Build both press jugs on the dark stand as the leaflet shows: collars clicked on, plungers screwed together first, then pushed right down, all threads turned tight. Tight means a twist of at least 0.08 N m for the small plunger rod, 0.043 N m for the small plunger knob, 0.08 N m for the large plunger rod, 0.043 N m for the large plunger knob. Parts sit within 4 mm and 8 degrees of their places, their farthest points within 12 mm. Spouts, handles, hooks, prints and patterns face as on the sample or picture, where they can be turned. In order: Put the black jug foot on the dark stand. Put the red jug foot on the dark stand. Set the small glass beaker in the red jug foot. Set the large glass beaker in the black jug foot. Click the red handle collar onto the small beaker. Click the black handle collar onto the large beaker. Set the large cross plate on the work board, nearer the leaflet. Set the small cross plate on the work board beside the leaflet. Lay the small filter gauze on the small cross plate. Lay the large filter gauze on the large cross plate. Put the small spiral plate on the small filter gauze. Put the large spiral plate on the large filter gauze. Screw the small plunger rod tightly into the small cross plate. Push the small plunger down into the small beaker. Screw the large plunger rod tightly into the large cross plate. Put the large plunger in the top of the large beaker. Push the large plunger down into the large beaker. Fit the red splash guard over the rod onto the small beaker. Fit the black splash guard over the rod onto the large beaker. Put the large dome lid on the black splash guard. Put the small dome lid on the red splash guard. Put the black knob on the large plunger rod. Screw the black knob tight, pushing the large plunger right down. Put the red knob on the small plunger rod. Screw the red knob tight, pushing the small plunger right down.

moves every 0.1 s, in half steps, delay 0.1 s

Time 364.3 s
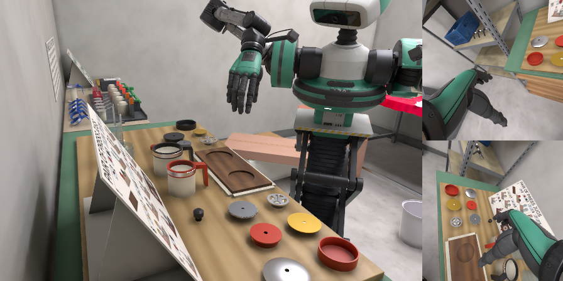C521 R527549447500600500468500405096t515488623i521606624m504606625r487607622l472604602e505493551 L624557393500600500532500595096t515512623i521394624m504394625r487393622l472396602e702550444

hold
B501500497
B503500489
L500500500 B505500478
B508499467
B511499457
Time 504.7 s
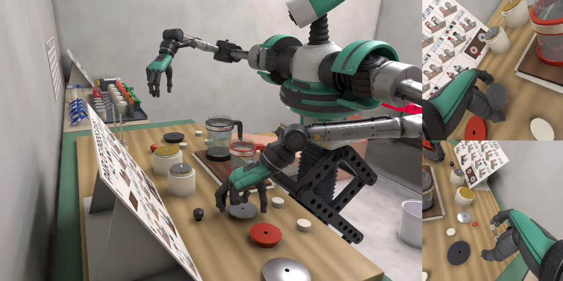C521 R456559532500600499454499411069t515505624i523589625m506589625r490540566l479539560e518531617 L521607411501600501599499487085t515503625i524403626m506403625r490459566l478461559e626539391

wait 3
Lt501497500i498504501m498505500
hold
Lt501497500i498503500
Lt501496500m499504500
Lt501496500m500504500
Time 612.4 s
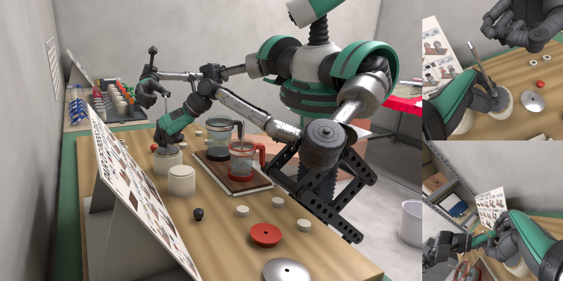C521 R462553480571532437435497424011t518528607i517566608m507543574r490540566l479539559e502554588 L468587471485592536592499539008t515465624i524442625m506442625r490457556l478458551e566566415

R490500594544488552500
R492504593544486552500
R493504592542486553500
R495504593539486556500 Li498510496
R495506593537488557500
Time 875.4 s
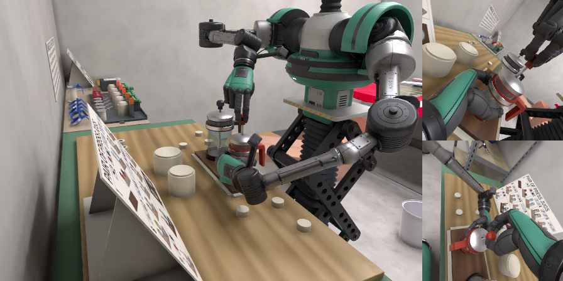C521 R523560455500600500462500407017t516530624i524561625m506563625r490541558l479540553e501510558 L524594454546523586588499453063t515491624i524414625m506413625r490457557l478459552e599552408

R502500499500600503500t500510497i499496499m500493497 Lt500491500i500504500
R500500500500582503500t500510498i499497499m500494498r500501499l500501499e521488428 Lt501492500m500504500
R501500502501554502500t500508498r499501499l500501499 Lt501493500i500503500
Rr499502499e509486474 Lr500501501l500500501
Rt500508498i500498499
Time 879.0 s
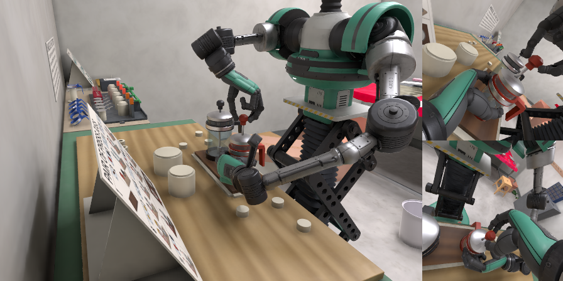C521 R523560455499600500600501496024t515527624i524567625m506565625r490540566l479539559e509516533 L524594454545523586589499453063t515492624i524414625m506413625r490458557l478459552e599551408

R501500502500552500500t500503500i500497500e477502553
R501500502498578501500t501509498m500496499 Lt500489499i500505500r500499499l500500499
R501498502498600501500t502523492i498490497m500489495r500500497l500500498 Lm500506499
R501498502499606498500t504533486i498485495m500484493e476480590
R502498499499602498500t503528488i498486495m499485493r500500497l501500497 Lt500491499i499504500m500505499
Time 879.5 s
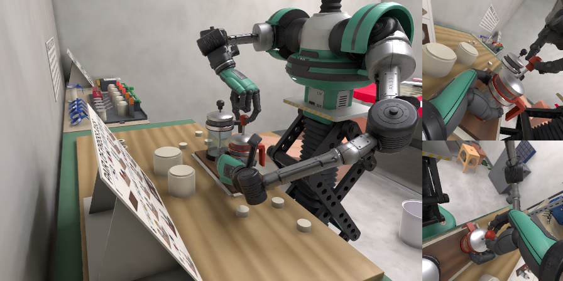C521 R523560455499600501577501436018t515531624i524565625m506564625r490540564l479539558e503517548 L524594454545523586588499453063t515491624i524414625m506414625r490457556l478459551e599552407

R502496499498598501500t503526490m499485494r500500497 Lt501492500m500504500
R502496499498592501500t502523492i498487496m499487495l501501498 Lt501493500i500503500r500501501l501500501
R499496498498588501500t502519493i498489497m500489496r500500497l501500498 Lt501495500i500502500m500503500l501500502
R499498498500592500500t501516495i498492498m500491497l500500498e500498497 Lt500494500r500501502
R500498500500596500500t501513496i499494498m500493497r500501497l500500498e502522477 Lr500501502l500501502
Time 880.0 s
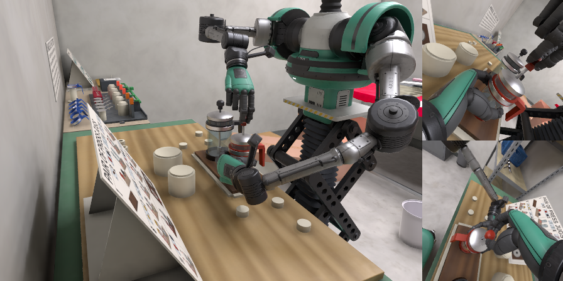C521 R523560455499600501501501400017t515531624i524564625m505563625r490540560l479540555e501506560 L524594454545523586589499453063t515492624i524414625m507413625r490458557l479459552e599551408

R500498500500602500500t501510497i499495499m501494498l500500498 Lt500493500i500503500
R500498500498610501500t501509498m501495498r500501498l500501498
R502498499500604503500r500501498
R502500499501588502500l500501499e520496424
R500500500501560502500t500510497i499496499r500501499l500501499
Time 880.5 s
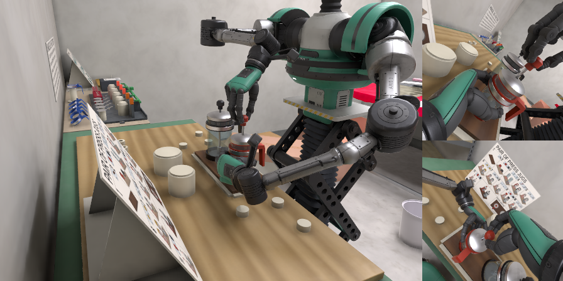C521 R523560455500600499421500439019t515530624i524564625m506563625r490541557l478541552e503508548 L524594454545523586588499453063t515492624i524414625m507413625r490459559l478460554e599551408

R498500501501528502500t500509498i499497499r500501499
Rt500508498m500496498l500501499
Rr499501499
hold
Rt500504499i500498499m500497499
Rt500499500i500499500m500499500r501500500
R500500500500496500500i500501500m500501500
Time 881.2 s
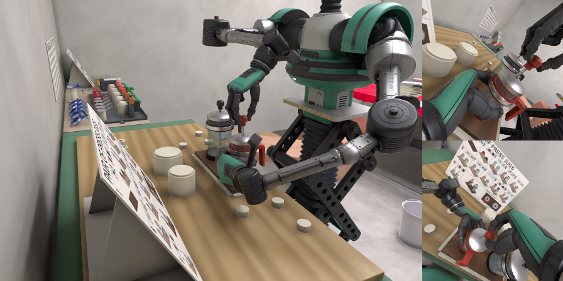C521 R523561455500600500411499455019t515530624i524565625m507564625r490543556l478542551e505508542 L524594454545523586589499453063t515492624i524413625m507413625r490459559l478460554e599552407

R501498502500488500500t500499500i500502500m500502500
R501498502500472500500t500498500i500503500m500503500
R500498500500452500500t500497500i500503500m500503500
R500500500502428499500t500495500i500504500m500505500r500498503l500500502e485498557
R500500500502406499500i500502500r499498506l501498505
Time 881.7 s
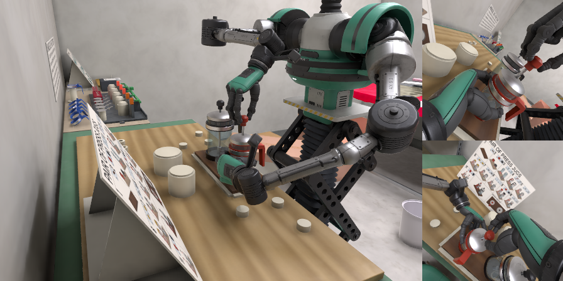C521 R523560455499600500422500437026t515527624i524568625m507567625r491542556l478542551e503508546 L524594454545523586589499453063t515492624i524413625m507413625r490459559l478460554e599552407

R500498500499396498500t500498500r499499505l501497505
R500498500499400498500r500500503l500499504e492498553
R500498500499406498500r500500502l500500503
R500498500499410498500r500500502
R501500502499410498500r500500502 Lt501492500m499504499r500499499l500499499
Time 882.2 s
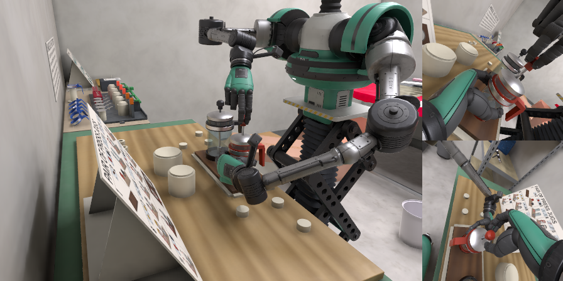C521 R523560455499600501498501400032t515523624i524570625m507571625r490541562l478540557e501508560 L524594454545523586589499454063t515492624i524413625m507413625r490459559l478460554e599552407

R501502502500406497500r500500502l500500501
R501502502500398497500r500500502
R500500500499392498500r500500502e516528429 Lm500504500
R500500500499388498500l501499501e522504411
R500500500500394500500
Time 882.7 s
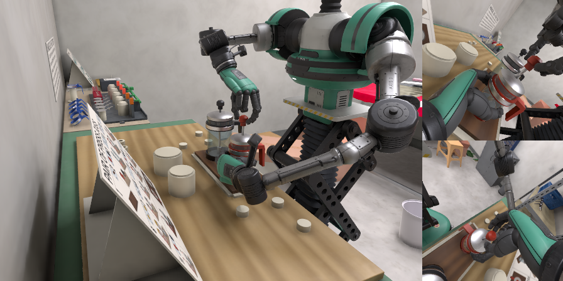C521 R523560455500600501577501436032t515523624i524570625m507571625r490540565l478540558e503518550 L524594454545523586588499453063t515492624i524414625m506413625r490458558l478459553e599552407

R500502500500410500500
R500500500500438500500
R498500501501470502500
hold
hold
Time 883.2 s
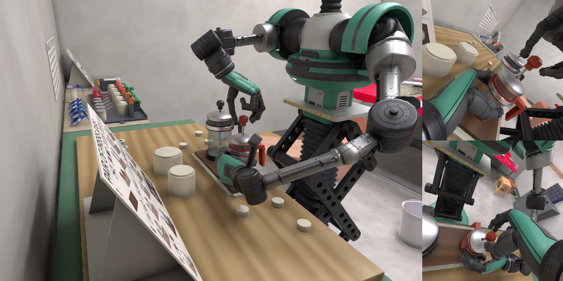C521 R523561455500600500600500499032t515523624i524570625m507571625r490540566l479539559e509517533 L524594454545523586588499453063t515491624i524413625m506413625r490458558l478459553e599552407

hold
Rt500505500i500496500m500495500
R500500500500502500500e498492504
R500500500500508500500t500505500i500496500m500494500
R500498500498518501500t500501500i499500500m500499500
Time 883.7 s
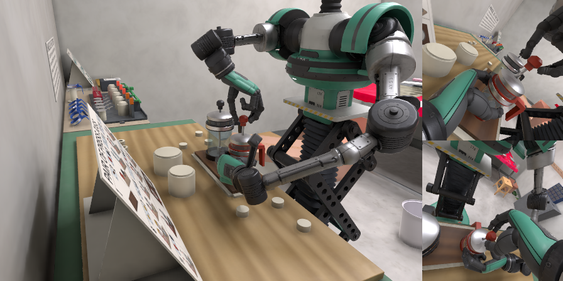C521 R523561455500600500600500498024t515527624i524567625m507566626r490540566l479539559e509516533 L524594454545523586589499453063t515491624i524413625m506413625r490458558l478459553e599552407

R501498502498538501500t501511497i499495499m499494498r500500499l500500499
R501500502500560500500t502525491i499488497m499488495r500500497l500500498
R501500502500584500500t504534485i498483494m499483492l501500497e472498578
R503498500500602500500t503529487i498487495r500500497
R503498500498606501500t502527489i498488496r500500497l501501497
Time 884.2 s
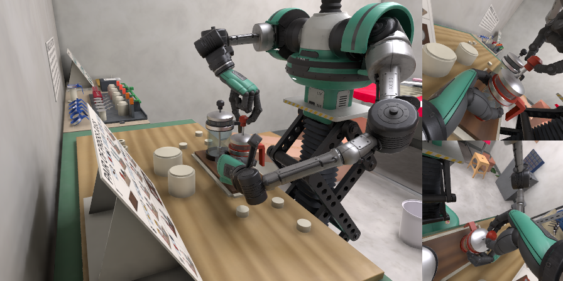C521 R523561455499600501585501447016t516532623i523562624m506565625r490540563l479539557e504517544 L524594454545523586589499453063t515491624i524413625m506413625r490458558l478459553e599552407

R500496500498602501500t501524491i499490497m500484494r500500497e485458570
R499496498497596500500t501521492i499491497m500487495r500500497l500500498
R499498498497590500500t501518494i499493498m500489496r500500497l500500498
R500498500500588500500t500513496i499496499m499491497l500500498e501470510
R500498500500592500500t499510497i499497499m499492497r500501498l500501498e501510492
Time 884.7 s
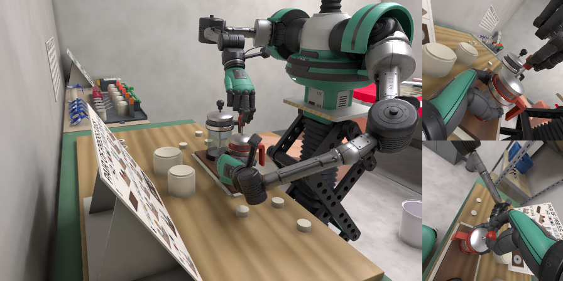C521 R523561455499600500513500401017t516532624i524562625m507565626r491540559l479540553e501507560 L524594454545523586589499454063t515491624i524413625m506413625r490458558l478459553e599552407

R499498498500598500500t499508498i499498500m500493498
R499500498500606500500i500498499m500492497r499501499l500501499
R500500500501610502500t500511497i500496499m500491497r499501499
R502500499500600503500i500497499l500501499 Lt500492500i499504501r499500499
R500500500500582503500i499497499r500501499 Ll501500499
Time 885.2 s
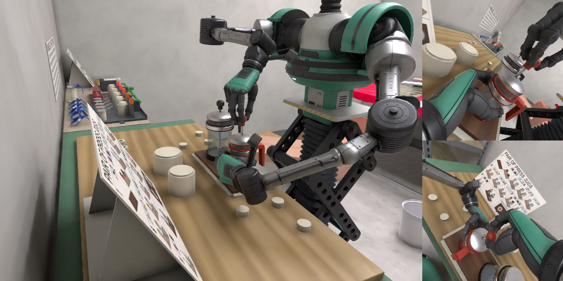C521 R523561455500600500428500430018t515530624i524562625m506565626r490541557l479541552e502507551 L524594454545523586588499453063t515491624i524413625m506413625r490458558l478459553e599552407

R500500500500550500500r500501499 Li499505500m500505499
Rt499509497i499498499m500493497 Lt500488499i500507500m500507499
R500500503t499507498i500499500r500501499 Lt501483498i500509499m500510498
Rt499508498 Li500508500m500509499r500499499
Rm500494498 Lt500487499i499506500m500507499l500499499
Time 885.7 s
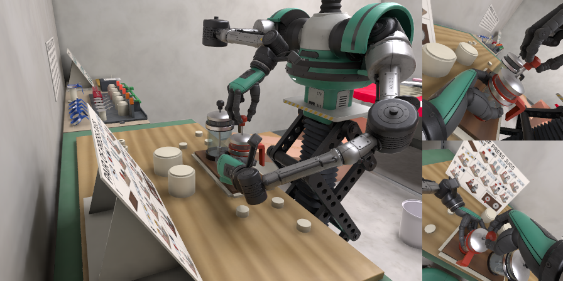C521 R523561455500600499411500455019t515530624i523562625m507565626r490543556l478542551e505508542 L524594454545523586588499453062t515491624i524414625m506414625r490458557l479459552e599552407

Rt500503499m500498499 Lt500490500i499505500m500505500
R500500500t500499500i499500500m500501500 Lt500493500i500504500
R500500500500494500500i500501500m500501500 Lt500494500i500503500m500504500
R500500500500486500500t500498500i500502500m500502500 Lt500492500i500504500r500501501l501501501
R500498500500466500500t500498500i500503500m500502500 Lt500490499i500505500m500506499
R498498501500444500500t500496500i500505500m500504500e487494547 Lt500488499r500500499
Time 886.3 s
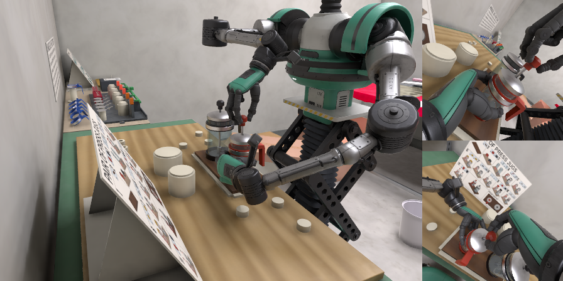C521 R523561455500600500415500448022t516528624i523564625m507567626r490543556l478542551e505508543 L524594454545523586589499454063t515491624i524413625m506413625r490458557l478459552e599552407

R498498501502420499500i500503500 Li499506500r500499499l500499499
R500498500502400499500i500503500r500498504l500499501 Lt500490499i499505500
R501500502499396498500i500502500l501498506e490504560 Lt500491500
R500498500497402500500t500499500r500498507l500499504e495494541 Lt500492500i500504500m500505500
R500498500499408498500i500502500l500499503 Lt500493500m500504500
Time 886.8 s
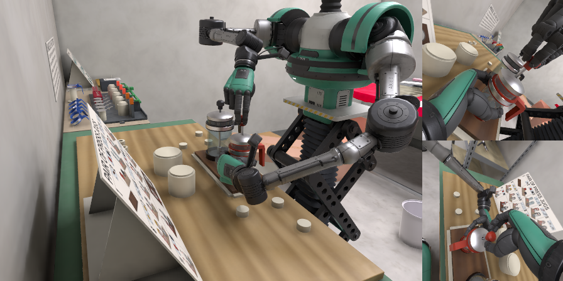C521 R523561455499600501478501402030t516525624i523569625m507571626r490541559l479540554e501508557 L524594454545523586589499454063t515492624i523414625m506414625r490457556l478458551e599551408

R500498500499410498500r500500504l500500502 Li500503500r500500501l500501501
R503500500499408498500r500500502 Lt500492500
R503500500499402498500r500500502l500500502
R501500502500396497500r500500502l500500502
R500500500500392497500 Lt501490500i500504500m500505499l501500500
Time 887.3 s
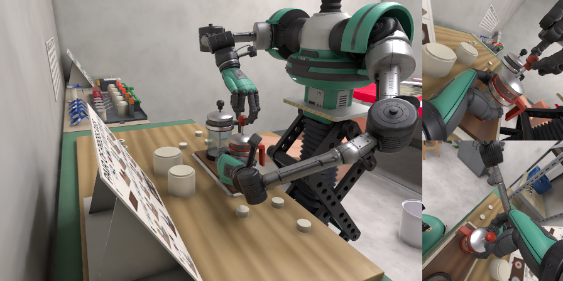C521 R523561455499600501560501420032t515524624i523570625m507571626r490540565l478540557e501514557 L524594454545523586589499454063t515492624i524414625m506413625r490457557l478459552e599552407

R500500500500388500500e527510407 Lr500500499
R500500500500398500500l501500501e531490412 Ll501499499
R500500500500418500500 Lt500489499i499505500
R498500501500448500500
R498500501501478502500l500499501e510490478
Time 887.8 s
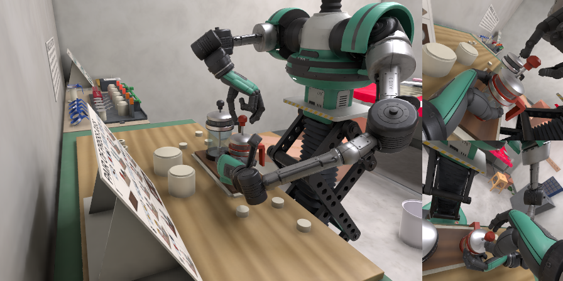C521 R523561455500600500600500494032t515524624i523570625m507571626r490540566l479540559e508517535 L524594454545523586588499453063t515491624i524414625m506413625r490457556l478458551e599552408

Lt500491500
Lt500492500i500504500
Rm500498499 Lt500493500m500504500
Rt500504500i500497500m500494499 Lt500492500l500501501
Lt500491500r500500501
R500500500500506500500i500497500m500495500 Lm500505500
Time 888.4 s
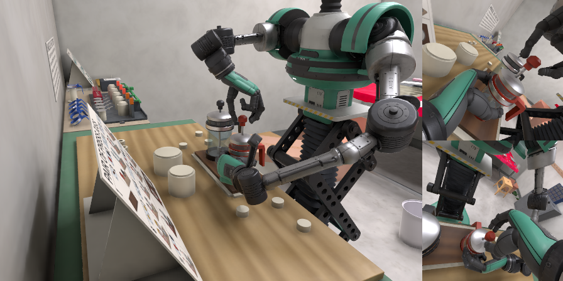C521 R523561455500600500600500499030t515524624i523570625m507568625r490540566l479539560e509516533 L524594454545523586589499453063t515492624i524414625m506413625r490457556l478458551e599552408

R501500502500514500500t499503500i500497500 Lt501490499r499500500
R501498502500532500500t499503500i500497500 Lt501489499i500505500m500506499r500500499l500499499
R501498502498552501500t500498500i500497500m499500500
R501500502498578501500t501507499m499496499l500500499e471498574 Lt500491500i500504500m500505499
R503500500500598500500t502518494i499494498m499491496r500500497l501500497 Lt500492500m500504500
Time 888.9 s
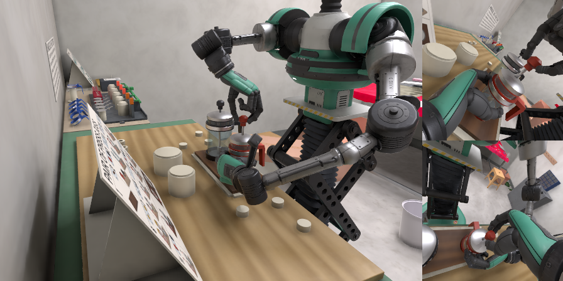C521 R523561455499600500597501476022t515528624i523565625m506565625r490540566l479539560e506517539 L524594454545523586589499453063t515491624i524414625m506413625r490457556l478458551e599552408

R501498502499606498500t503529489i498488496m500486494e477476587 Lt500493500i500503500l501501501
R500498500497604500500t503530487i498486495m500485493r500500497 Lt500493500r500500501
R502498499498598501500t503528489i498485495m500484493r500500497l501500497
R502496499498590501500t502526490i498486495m499485494 Lt500492500r500501501l500500501
R499498498500586500500t502522492i499488496m499487495r500500497 Lt501491500i499504500
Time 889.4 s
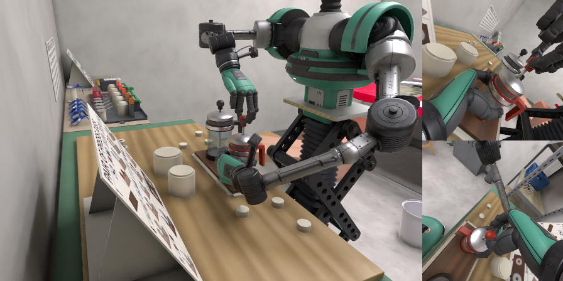C521 R523561455499600501540501408017t515531623i523564625m507563625r490540562l479539556e501510558 L524594454545523586589499454063t515492624i524414625m507413625r490457557l478459552e599551408

R499498498500588500500t502520493i499491497m499489496r500500497l500500498e500494500
R500498500500594500500t501516495i499493498m499491497l500500498e500522484 Lm500505499r500499499
R500498500498602501500t501513496i499495499m499493497r500501497l500501498 Li500504500l501500499
R502498499498608501500t500511497 Lt500491500
R502500499500604500500t500510497l500501499
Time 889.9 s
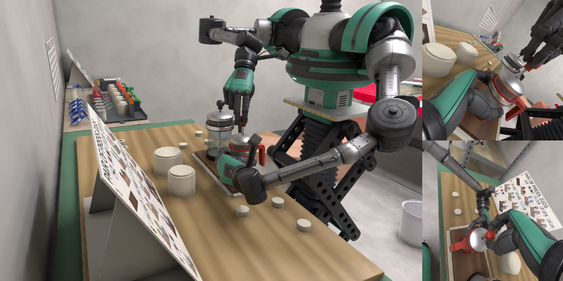C521 R523561455500600500458500409018t515530624i524564625m506563625r491540558l479539553e501507556 L524594454545523586588499453063t515492624i524414625m507414625r490457557l478459552e599552408

R502500499501590502500t500511497r499501499l500501499e520496424
R500500500501564502500t501512497 Lt500490499r499500499l500499500
R498500501501532502500r499501499l500501499 Lt501489499i500505500m500505499
hold
Lt500490500
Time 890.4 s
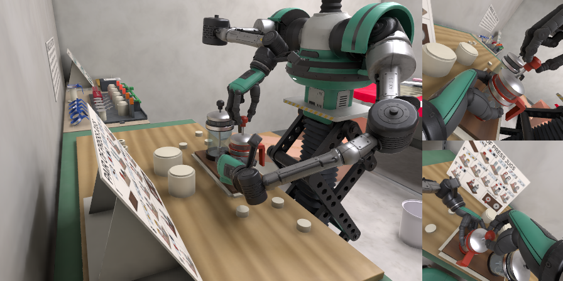C521 R523561455500600499411499455018t515530624i524564625m506562625r490542557l479541551e505507542 L524594454545523586588499453063t515491624i524414625m507413625r490457556l478458551e599552407

Lt500492500i500504500
Rt500507498i499497499m500497499r500501500 Lt500493500i500503500m500504500
Rt500501500i500499500m500499500r500501500 Lr500500501l500501501
R501500502500496500500t500499500i500501500m500501500r500499500
R501500502500488500500t500498500i500502500m500501500r500499500 Lt501492500i499504500
R500498500500474500500t500498500i500502500m500502500 Lt501491500
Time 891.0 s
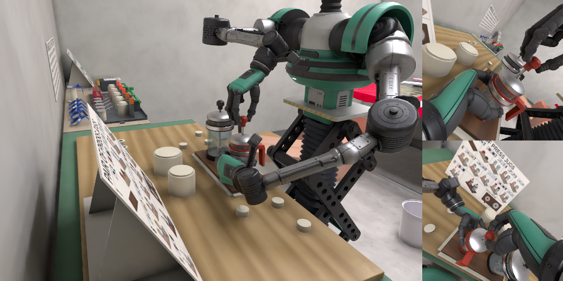C521 R523561455500600500411500454021t515528624i524565625m506563626r490542556l478541551e505507542 L524594454545523586589499453063t515492624i524414625m507413625r490457557l478459552e599552407

R500498500502454499500t500498500i500503500m500503500
R500498500502430499500t500496500i500504500m500506500r500499502l500499502e485496557 Lm499505500l501500499
R500500500500408500500r500499506l500498505 Lt500490499r500500499l501499499
R498498501499396498500m501503500r500500505l500499504 Li500505500
R500498503499400498500r500500503e492498553
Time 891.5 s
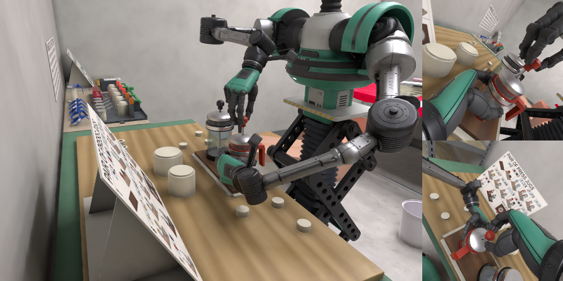C521 R523561455500600501445501416030t515524624i524569625m506569625r490540559l478540553e502507553 L524594454545523586589499453063t515491624i523414625m506413625r490457557l478459552e599551408

R500498500499406498500r500500502l501500502 Lt501491500i500504500m500505499
R502498499499410498500r500500502 Lt501492500m500504499
R502498499499410498500r500500502 Lt501493500i500503500
R500500500499408498500r500500502l500500502e504530476 Lt500494500r500500501l500501501
R501500502499404498500r500500502 Lr500501502
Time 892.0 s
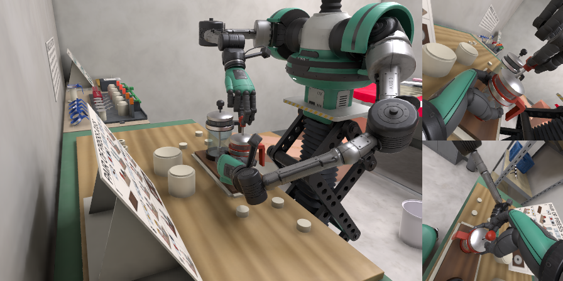C521 R523561455499600501529501404031t515524624i524570625m507570625r490541563l479539557e501510559 L524594454545523586589499454063t515492624i524414625m506413625r490457556l478458551e599552407

R500500500499400498500r500500502l500500502 Lt500493500l500501502
R500502500500392500500e520522418 Lt501492500
R500500500500392500500 Ll501500500
R500500500500406500500 Lr500500499
R498500501500428500500 Lt500492500m500504500
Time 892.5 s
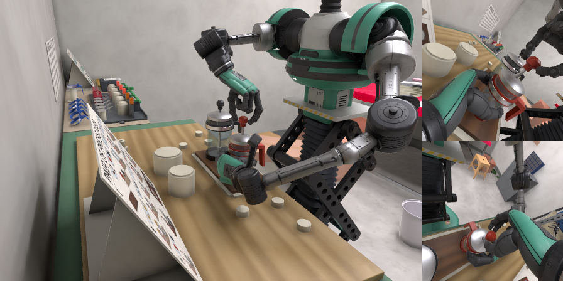C521 R523561455500600500594500466032t515523624i524570625m507570625r490540566l478539559e505517542 L524594454546523586588499453063t515492624i524414625m506413625r490458558l478459553e599552407

R498500501501460502500
hold
hold
Rm500499500 Lt500491500r500499499
Rt500505500i500496500m500495500
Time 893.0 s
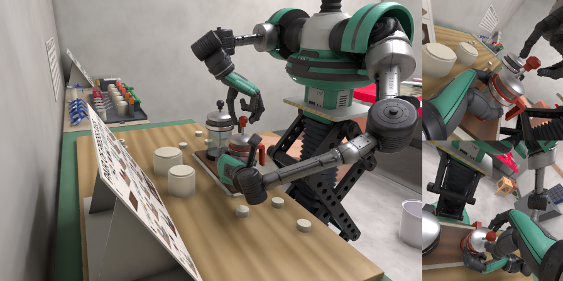C521 R523561455500600500600500499032t515523624i524570625m507570625r490540566l478539559e509517532 L524594454545523586589499453063t515492624i524414625m506413625r490458558l479459552e599552407

R500500500500502500500 Li500504501l500499499
R501498502500508500500i500496500m500495500e495494512 Li499505500m500505499
R501498502500518500500m500499500e490494519 Lt500490499m500506499r500500499
R500498500500538500500t502514496i499494498m499492497r500500499l501500499 Lt500486499i499507500m500508499
R500500500500560500500t503527490i498488496m499487494r500500497l501500497 Lm500507499
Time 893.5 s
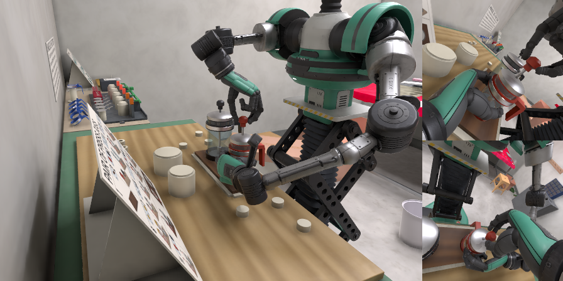C521 R523561455500600501599500489023t515528624i524565625m507565626r490540566l478539559e508516534 L524594454545523586589499453063t515491624i523414625m506414625r490457557l478458551e599552407

R501498502498586501500t502519494i499492498m499489496e470498583 Lt500488499i500505500m500506499
R501498502498602501500t501519493i499492498m500488495r500500497 Lt500489500m500505500
R501498502498606501500t502522492i499491497m500487494r500500497l500500498e478472583 Lt500490500i500504500r500499499
R502498499498602501500t502523491i499491497m500486494l500500498 Lt500491500
R502498499497594500500t502526490i498488496m499484493r500500497l500501498
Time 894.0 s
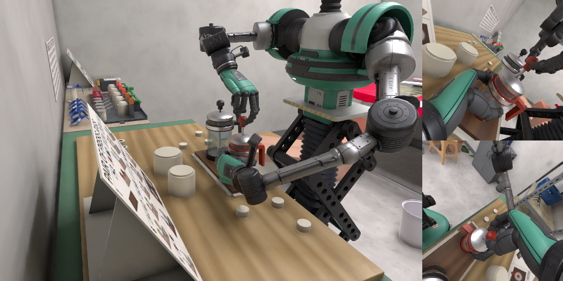C521 R523561455499600501551502414017t515531623i524562624m506564625r490540561l479540555e501512557 L524594454545523586589499453063t515491624i524414626m506413625r490457556l478458551e599552407

R500498500499588498500t501524491i498490497m499485494l501501498e499444524 Lt501488499i500505500m500506499
R500498500500586500500t501522493i498491498m499486495r500501497l500501498e501460510 Lt501487499i500506500
R500498500500590500500t501515496i499495499m500490497l500501498e501506494 Lm500507499
R499498498500598500500t502512497i500497499m500492497r500501498l500501498e500524479 Lt500489499m500506499
R499498498498606501500t502510497i500498499m500493497 Lt500490499i499505500
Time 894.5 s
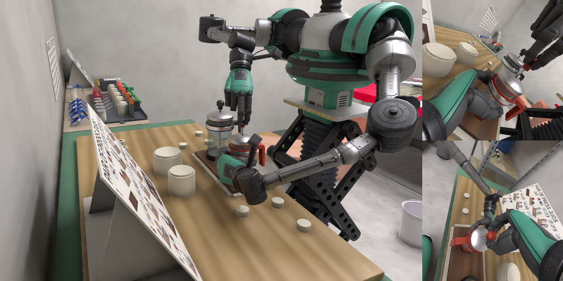C521 R523562455500600501480501402018t513530624i523562625m506565626r490541558l478541552e501506560 L524594454546523586588499453062t515491624i524414626m506413625r490457556l478458551e599552407

R499498498500610503500t502509498i500499500m500494498r499501499l500501499 Lt500491500
R500498500501600502500m500492497e517494423 Lt500492500i499504500m500505500
R500498500501584502500i499497500r499501499 Li500504500
R500500500501554502500t503507498i500499499m500493497r500501499 Lr500501501
Rt503504499i500500499m500495498r500501500 Lt501490500i500505500m500506499
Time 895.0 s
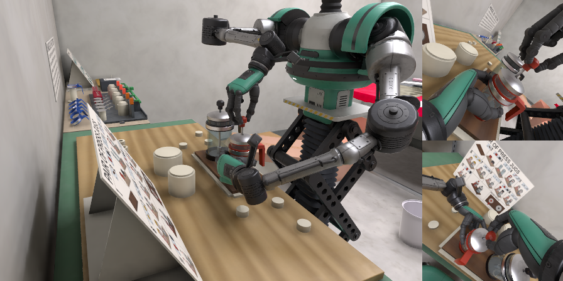C521 R523561455500600500413500451019t513530624i523562625m506565626r490542556l478542551e504507544 L524594454546523586588499453063t515491624i524413625m506413625r490457556l478458551e599552408

Ri500501500r500500501l501499501 Lr499500500
Rt502506499i499500500m500494498r500500502
Rt502509498i499498500m499493498r500500501 Lt500489499i499506500
R500498500500502500500t501504499i500499499m500497499 Lt500488499m500506499r500500499
Rt500499500i501500500m500501500r500500499l500501499
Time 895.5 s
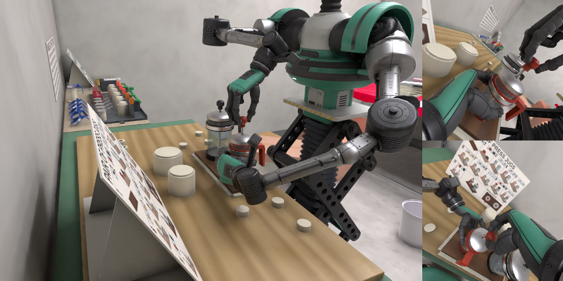C521 R523562455500600500411500455019t514529624i523563625m506565626r490542558l479541552e505507542 L524594454546523586588499453063t515491624i524414625m507413625r489457556l478458551e599552407

R501500502500496500500t500498500i501501500 Lt501489499
R501500502500488500500t500498500i500502500m500502500 Lt501490499i500505500
R500498500500470500500t500498500i500503500m500502500 Lt501491500m500505500
R500498500500450500500t500496500i500504500m500504500 Lt500492500i500504500
R500498500500426500500m500504499r500499502l500499501e483496564 Lt500493500i500503500m500504500r500500501
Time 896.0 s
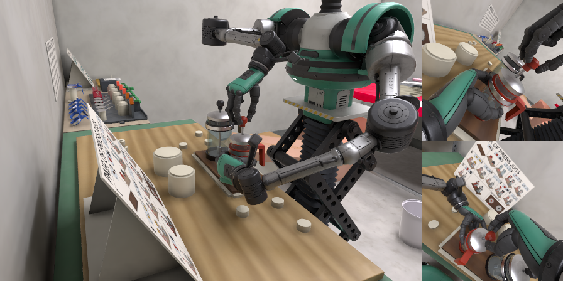C521 R523561455500600500419500442025t514526624i524566625m507568626r490542557l478542551e504508544 L524594454545523586589499453063t515491624i524414625m507413625r490457556l478458551e599552408

R500498500499404498500i500502500r500500503 Lt500492500
R500498500499398498500i500502501r500499504l500499503 Li500504500
R502500499499402498500l501498506e493496548 Lt501491500m500505499
R502500499499412498500t501500500r500497504l500499503 Lt501490500
R499498498499424498500i500501500m500499500r500498504l500500502 Li499505500r500500499
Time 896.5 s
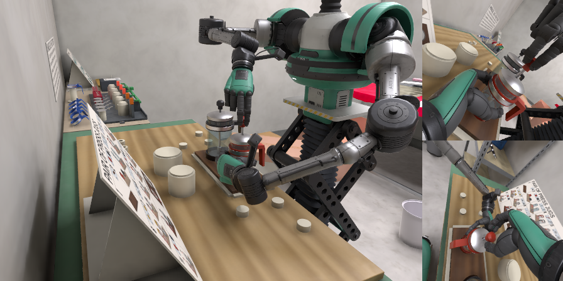C521 R523562455499600501490501401032t514524624i524570626m507571625r490541561l478540556e501507559 L524594454545523586589499453063t515492624i524414625m507414625r490457557l478458551e599552407

R500498500499440498500l500500502
R501500502499468498500 Lt500489499m499506499
Rr500501501 Lt500488499
Rr500501501l500500501
Rr500501501 Lt501489499i500505500
Rt500504500i500495500m500496500l501499501 Lt501491500i500504500m500505500
